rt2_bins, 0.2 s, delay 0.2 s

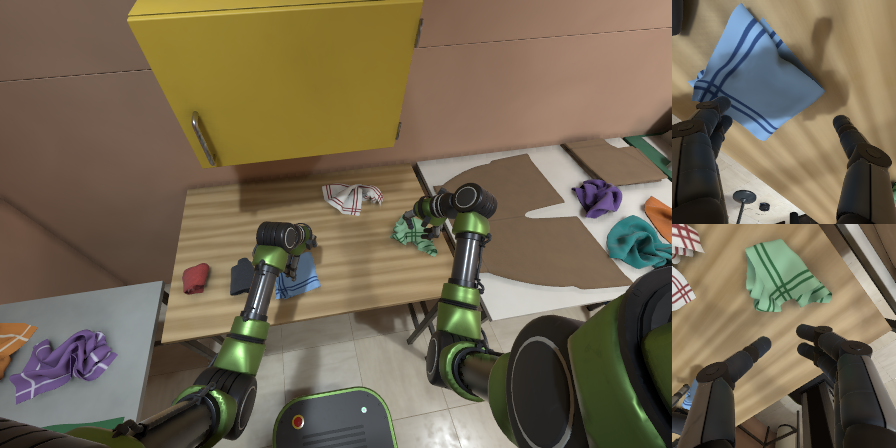R 557 -334 929, 17 -1 -99, -60 -80 -10, 28, tips 0 -23 146, 12 22 147, -12 22 147. L 555 25 846, 0 -1 -100, 77 -64 1, 115, tips 0 66 147, 12 -66 148, -12 -67 148. Base. Head -9 54. Camera 106 -12 1654, 57 -9 -82, -15 -99 0

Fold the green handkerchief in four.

0 128 128 128 128 128 128 199 128 128 128 128 128 128 128 128 128 128 128 128 128 128 128 51 128 124 129 128 131 129 128 132 129 128 128 128 128 128
